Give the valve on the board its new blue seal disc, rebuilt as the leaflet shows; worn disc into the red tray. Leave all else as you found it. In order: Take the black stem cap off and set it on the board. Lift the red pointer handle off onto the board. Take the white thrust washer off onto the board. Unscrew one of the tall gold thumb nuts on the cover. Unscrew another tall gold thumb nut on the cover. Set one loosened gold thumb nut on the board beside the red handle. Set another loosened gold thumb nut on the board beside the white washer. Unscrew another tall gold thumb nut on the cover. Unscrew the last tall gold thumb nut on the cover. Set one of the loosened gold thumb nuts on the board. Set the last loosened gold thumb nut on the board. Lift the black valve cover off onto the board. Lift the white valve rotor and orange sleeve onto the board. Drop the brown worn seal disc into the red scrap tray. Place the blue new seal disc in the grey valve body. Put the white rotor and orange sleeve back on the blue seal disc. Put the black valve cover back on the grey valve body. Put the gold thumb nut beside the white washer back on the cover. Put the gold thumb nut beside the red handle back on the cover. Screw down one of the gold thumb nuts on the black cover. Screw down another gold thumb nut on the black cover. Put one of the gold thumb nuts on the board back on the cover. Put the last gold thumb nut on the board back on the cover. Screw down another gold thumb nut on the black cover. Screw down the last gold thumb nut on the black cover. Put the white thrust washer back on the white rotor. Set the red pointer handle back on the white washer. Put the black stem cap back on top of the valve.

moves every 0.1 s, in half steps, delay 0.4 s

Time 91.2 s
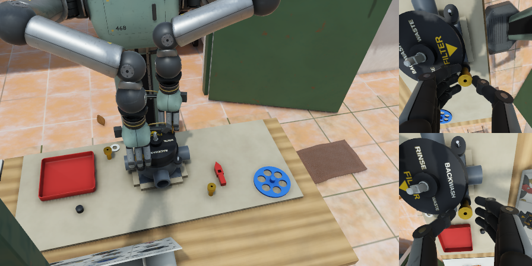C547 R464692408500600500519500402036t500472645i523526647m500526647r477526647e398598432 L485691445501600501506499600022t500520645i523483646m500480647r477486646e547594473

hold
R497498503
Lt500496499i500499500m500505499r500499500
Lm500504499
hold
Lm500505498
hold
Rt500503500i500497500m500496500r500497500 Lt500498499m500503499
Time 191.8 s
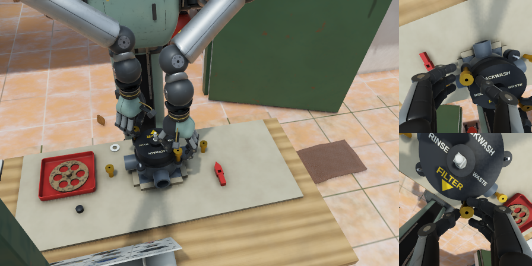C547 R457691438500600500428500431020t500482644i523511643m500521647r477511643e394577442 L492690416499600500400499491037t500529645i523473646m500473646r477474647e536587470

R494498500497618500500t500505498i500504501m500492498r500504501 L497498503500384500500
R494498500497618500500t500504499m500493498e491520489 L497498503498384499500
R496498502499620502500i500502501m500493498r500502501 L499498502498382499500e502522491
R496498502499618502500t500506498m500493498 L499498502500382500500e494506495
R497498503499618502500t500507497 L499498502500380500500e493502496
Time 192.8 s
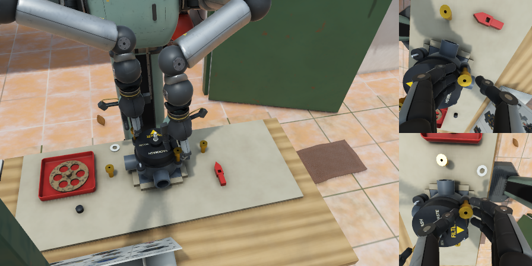C547 R457691437500600500477500597022t500480645i523516646m500520647r477516646e390587436 L492690416500600499558500419037t500528645i523473647m500473647r477474647e540596468

R499498504500618500500 L500500503500382500500e495506496
R502498504498618499500t500505498i500501500m500494498r500501500e498510496 L499498502500382500500e495502496
R502498504497622500500e503504497 L500498503500380500500e494502498
R502498504499622502500e507492504 L500496503500380500500e497500497
R500498503500622500500t500507498m500492498e503496503 L500498503500380500500
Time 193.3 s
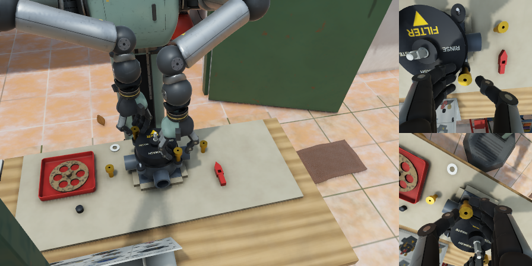C547 R457691437500600500584500554022t500480645i523515646m500520647r477515646e389592434 L492690416501600500596499527037t500528645i523473647m500473647r477474647e539595468

R500498500500616500500t500508498i500498500m500491498r500499500 L500498503498384499500e501514496
R502500501500600500500t500506498i500499500m500492498 L500500503498400499500e498502499
R500500500499576502500t500506498i500501500m500492498r500501500 L499500502500424500500
R499498502499544502500t500504499m500493498 L502498501500458500500
Rt500503499m500494498 L502498501500486500500
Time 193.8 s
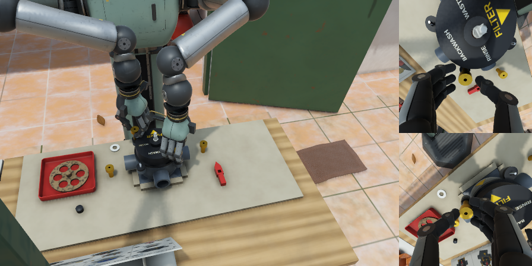C547 R457691437500600500585500447023t500480645i523516646m500520647r477516646e389592434 L492690416500600501518499598037t500528645i523473647m500473647r477474647e540597468

L500498503
R500498503498500499500t500504499
hold
hold
Rt500503499m500495499 Lt500498500i500502500m500501500r500501500
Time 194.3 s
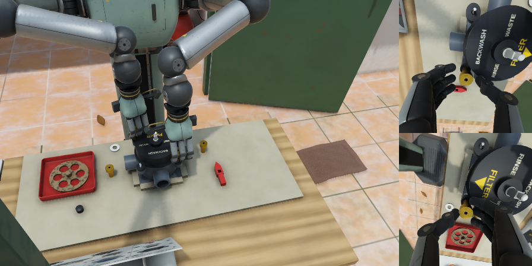C547 R457691437499600500552501414022t500480645i523517646m500520647r477517646e389594434 L492690416500600501471499596037t500528645i523473647m500473647r477474647e540597468

Rt500501500m500498500 L499500504t500494500i500506500m500505500r500505500
Rt500499500m500501500
Ri500501500r500501500 Lt500494500i500506500m500505500r500505500
Rt500499500i500502500m500501500r500502500 Lt500495500i500505500m500505500r500505500
Rt500499500m500501500 L499498502500504500500t500498500i500501500m500501500r500501500
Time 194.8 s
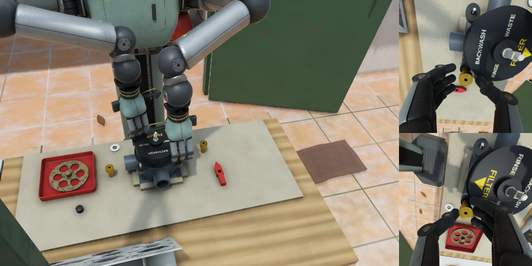C547 R457691437500600500552500414023t500480645i523517646m500520647r477517646e388594434 L492690416500600501472499596034t500527645i523475647m500475647r477475647e540597468

Rt500497500i500503500m500503500r500503500 L499498502500526500500t500490496i500505498m500505498r500504498
Rt500493499i500507500m500506499r500507500 L500498503500554500500t500481492i500509497m500509497r500508497
R500490503 L500498503499584502500t500479491i500510497m500510497r500509497e489478504
R499480502500498500500t500496500i500506501r500505501 L500496500499606502500t500482493m500511497r500507498
R498470499500492500500m500501500r500503501 L498496499499618502500t500485494m500512497
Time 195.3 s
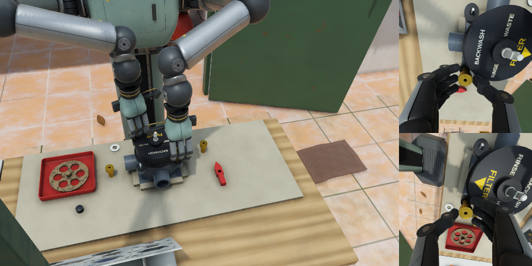C547 R457691437500600500552500414026t500478645i523518646m500522648r477519646e388594434 L492691416500600501476499597025t500522645i523481647m500479647r477480647e540597468

R494464495500482500500e495462517 L498496499500618500500t500488496i500500501m500510498r500500501e479472503
R485466487500460500500e490448523 L497496497500620500500t500491497i500498501m500509498r500498501
R477476480500436500500e486462519 L496496499500620500500t500494498i500496501m500507498r500496502
R471486472502416501500e477480511 L497496500500622500500t500496499i500496501m500506499
R467496468503402500500e476488509 L497496500500622500500t500497499i500496501m500505499r500496501
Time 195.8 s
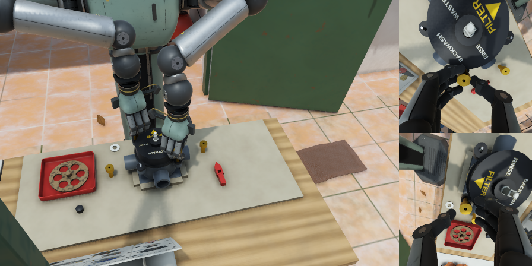C547 R457687437500600500556500417037t500472645i523526647m500527647r477526647e387592434 L492691417500600500560500580021t500517644i523491644m500478647r477489643e538592469

R465500467501396498500e476490509 L496498502500620500500t500498499i500497501m500504499r500496501
R468504469500398500500e476500503 L496498502500618500500t500498499i500497501
R471512472500396500500e483504501 L497496503502620501500t500498499
R474520475500396500500 L500498503502618501500t500495499i500499500m500504499r500499500
R477526477500396500500 L500498503499618502500t500492498i500501500m500505499r500501500
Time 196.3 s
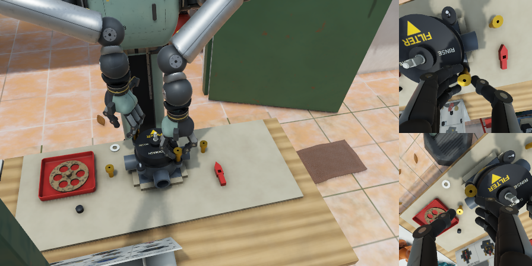C547 R449683429500600500598500483037t500472645i523526647m500527647r477526647e381582440 L492691416501600500596499471022t500519645i523486646m500479647r477484645e531582471

R480532480500402500500 L500498503500614500500t500491497i500502499r500502499e485488502
R482536481501400498500 L499498504500614500500m500506498e494500498
R482534481501402498500 L499498504500612500500t500494498i500501500m500505499r500501500e497504497
R482536484498404499500e491534486 L499498504500614500500t500495498e496502499
R482536484498406499500e486544482 L500498506500614500500i500499500e497504497
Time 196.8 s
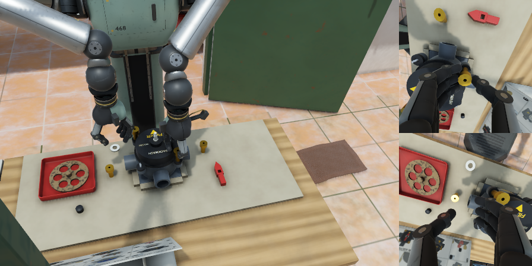C547 R442689421500600500570500571037t500472645i523526647m500527647r477526647e378583440 L492691416500600499516499401022t500519645i523485646m500480647r477483646e526576473

R485540487500422500500e490546481 L498498506502612501500r500499500e497504497
R488542489500442500500e498538485 L498498506502614501500m500504498e495504496
R493536496500464500500 L502498504500614500500e498504496
R498528499498482499500 L503498503500614500500t500494498m500506498r500501500e500506494
R503518503 L503498503500614500500t500491497i500502499m500509497r500502499e500506494
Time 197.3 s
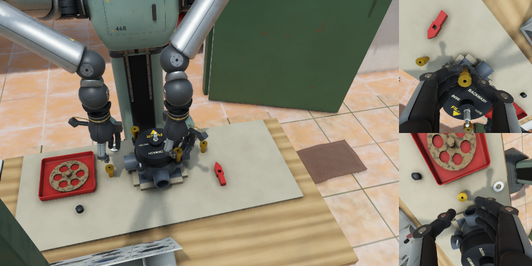C547 R437700416500600500493500600037t500472645i523526647m500527647r477526647e375591437 L492691416499600500422499437022t500520645i523485646m500480647r477484646e525576474

L503498503500614500500t500489496i500503499r500503499e494502498
L503498503500604500500m500507498e493500499
R500496503 L503498503500584500500t500490497e504510495
L506500505500558500500t500491497m500508498e514514493
L508498507500528500500t500493497e510510495
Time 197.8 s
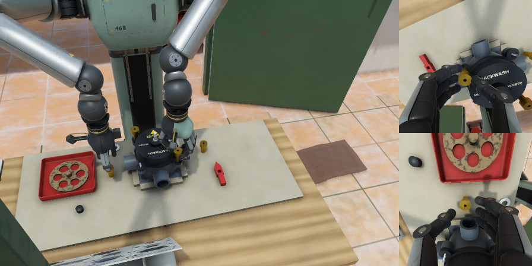C547 R436707415501600500475500597037t500472645i523526647m500527647r477526647e375595435 L492690416500600500404500528022t500519645i523485645m500480646r477485645e525576473

L510498506t500494498i500499500m500507498r500499500
Lt500495499i500498501r500499501
Lm500506499
Lt500494498m500506498
Lt500495498r500499500
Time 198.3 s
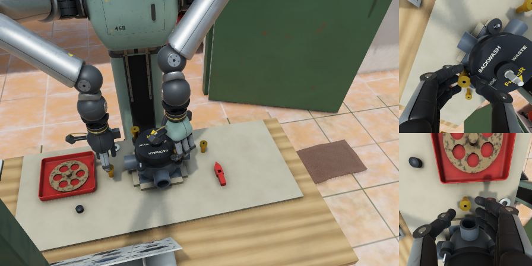C547 R436706415501600500476500597037t500472645i523526647m500527647r477526647e375595435 L491690416500600500434500575021t500519644i523487645m500479646r477486645e526577473

R503508503 Lt500496498i500499500m500504498
R503518503 Lt500496499m500504499r500498500
R503530503 Lm500505499r500499500
R503536503 Lt500493498i500501500m500506499r500501500
R502530501 Lt500491497m500507498
R502518501e504524493 Li500502500r500502500
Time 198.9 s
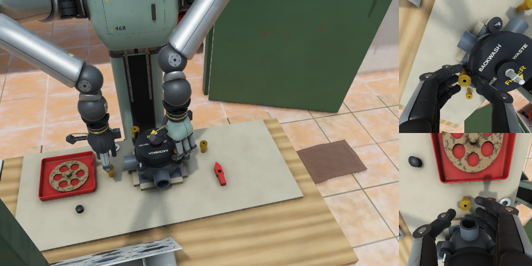C547 R436708415501600500476500597037t500472645i523526647m500527647r477526647e376596434 L491690416500600500434500575022t500520645i523485645m500480646r477484646e526577473

R503506503e501518496 Lt500492498i500501500
Lt500493498m500506499
Lt500495498i500499500m500505499r500499500
Lt500496499m500504499
Rt500507500i500503500m500493500r500503500 Lt500498500i500498501m500504499r500498501
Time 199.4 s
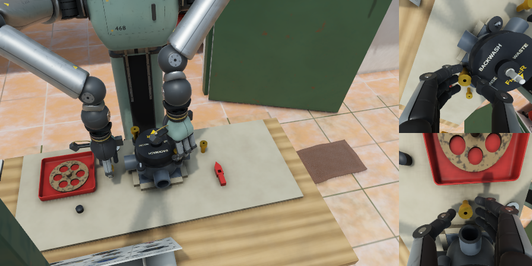C547 R437715415501600500476500597037t500472645i523526647m500527647r477526647e377602432 L492690416500600500434500575022t500519645i523486645m500480646r477485646e526577473

Rt500508500m500491500 Li500498501
Rr500503500 Lt500497499
Lm500503499r500499500
Rt500503500m500497500 L503500503t500497499i500499500r500499500
Rt500505500m500495499 Lm500502499
Rt500506499m500493498 Lt500498499i500499500r500499500
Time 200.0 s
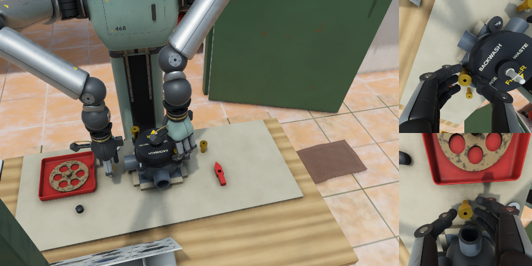C547 R437715415501600500476500597025t500477645i523528647m500521647r477528647e377602432 L492690416500600500434500575023t500520646i523485646m500480647r477483646e526577473

Rt500507499m500492498 Lt500497499
Rt500508498m500490497 Lt500496499m500504500r500501500
Rt500508497m500489496 Lt500494498i500502499m500504499r500502499
L503500503500500500500t500493498m500505499
hold
hold
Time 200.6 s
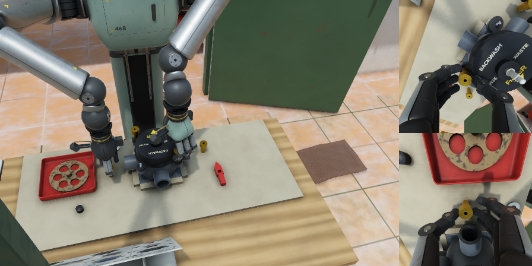C547 R437715415501600500476500597022t500480646i523529647m500520647r477529647e377602433 L492690416500600500434500575023t500521645i523484646m500480646r477482646e526577473

R500490503 Lt500497499m500502499
R500480503 Lt500499500i500499500m500501500
R502464501 Lt500501500m500499500r500499500
R503450503500498500500 Lt500501500i500498500r500498500
R506440500500492500500 Lt500501500i500498500m500499500
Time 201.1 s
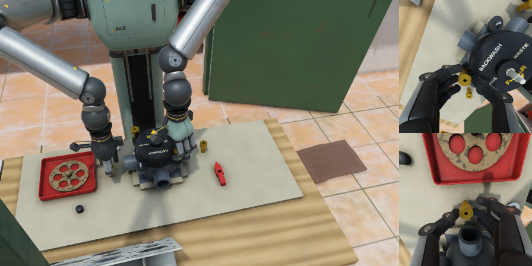C547 R437715415501600500476500597021t500481645i523529647m500520647r477529647e377602433 L492690416500600501434500575022t500520645i523485645m500480647r477484646e526577473

R511434499502480501500 Lt500501500i500498500m500498500r500498500
R522432496502458501500 Lt500505499i500495500m500495500r500495500
R534432495500436500500e536450513 L500496503t500508499i500492501m500494500r500492501
R546434493500416500500 L500490503t500506500i500492501m500496500
R555438489500406500500 L502480504500498500500t500503500r500495501
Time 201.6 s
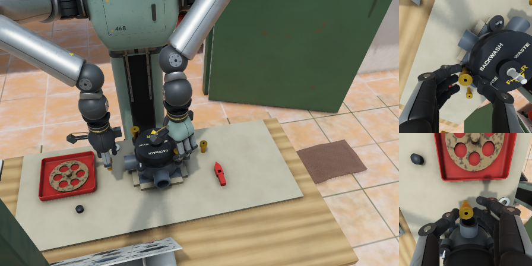C547 R438702415501600500469500595021t500481645i523529647m500520647r477529647e375594435 L492691416500600501434500575026t500522645i523483646m500478647r477482646e526577473

R562444488500402500500 L503470505500492500500
R564450487500400500500 L506462511500482500500i500498500
R560470489500408500500e572472515 L516468522500462500500e533496513
R560484489501418498500e570482514 L523476534500440500500e556512512
R545498491501438498500 L531488543500418500500e577532509
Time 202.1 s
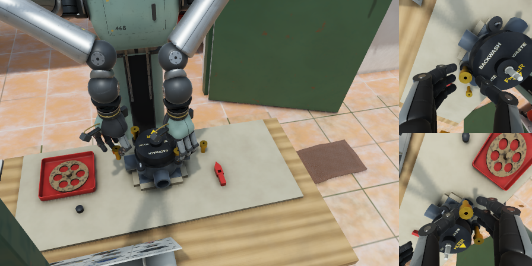C547 R451685412500600500411500545021t500481645i523529647m500520647r477529647e388581439 L492687416500600501432500573037t500528645i523475646m500473647r477474647e527575475

R528504495498460499500 L534500546500404500500e577536512
R513504498498482499500 L534510546500400500500
L530518545501398498500
L525528541501398498500
L524540537501398498500
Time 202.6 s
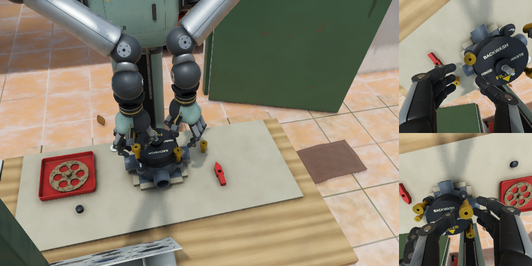C547 R463681409500600501401500484021t500481645i523529647m500520647r477529647e401577442 L498682424499600500404499530037t500528645i523473646m500473647r477474647e539577478

R497498503500500500500 L523546534500398500500e536540502
L522546533498400499500
L522546533498398499500
L521544534500400500500
L522542533500406500500
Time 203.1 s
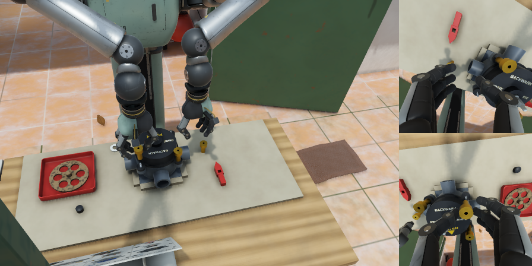C547 R464682408500600500402500479021t500481645i523529647m500520647r477529647e403577443 L506690434499600500421500439037t500528645i523473646m500473647r477474647e554586482

R500498503 L519536527501418498500e522532506
L511526521500438500500e514522505
L507516514500460500500e509514502
L503506508500482500500
L499500504
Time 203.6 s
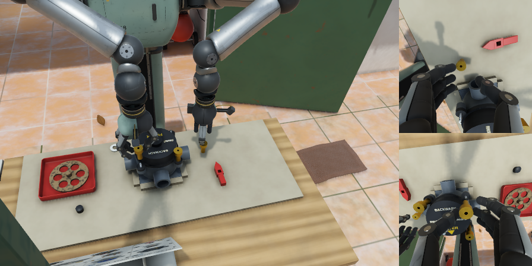C547 R465682409500600500402500479021t500481645i523529647m500520647r477529647e403577443 L513703443500600500507500400037t500528645i523473646m500473647r477474647e565599484

hold
hold
hold
hold
R496498502
L497498500
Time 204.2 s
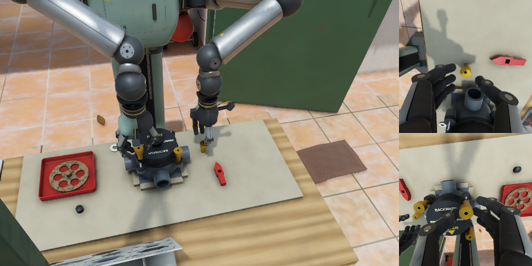C547 R465682409500600500402500479021t500481645i523529647m500520647r477529647e403577442 L514705444499600499525500403037t500528645i523473646m500473647r477474647e567600485

hold
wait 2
L497508503
L497520503
L497534503
L499538502
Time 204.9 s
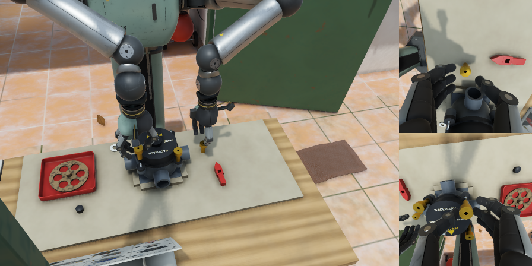C547 R464682409500600500402500479021t500481645i523529647m500520647r477529647e403577442 L514705444500600499525500403037t500528645i523473646m500473647r477474647e567600485

L499528502
L499516502
L497506503
hold
hold
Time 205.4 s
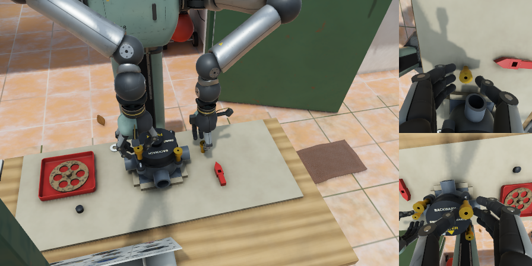C547 R464682408500600500402500479021t500481645i523529647m500520647r477529647e403577442 L514713444500600500525500403037t500528645i523473646m500473647r477474647e566605483

hold
Lt500492500i500497500m500509500r500496500
hold
Lr500497500
Lt500496500
Lt500495500m500503499
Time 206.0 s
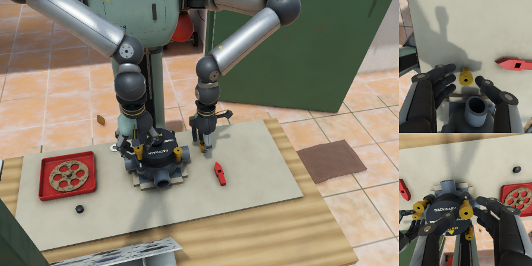C547 R464682409500600500402500479021t500481645i523529647m500520647r477529647e403577442 L513714444499600499525500403035t500527645i523473646m500475647r477473647e566606482

Lt500493499m500505499
Lt500492499m500507498
Lt500492498m500508497
Lt500492497m500511496
Lm500513496
